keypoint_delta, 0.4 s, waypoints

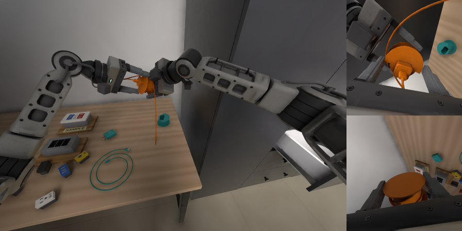R -94 210 457, -66 55 52, 2 70 -71, 79. L -124 191 437, 76 45 47, -58 80 15, 81. Base. Head 0 39. Camera 629, 0 62 78, 100 0 0

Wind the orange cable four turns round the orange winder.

R499498500501496507503509492 L500500500507489497493510501 B500500500 E501500
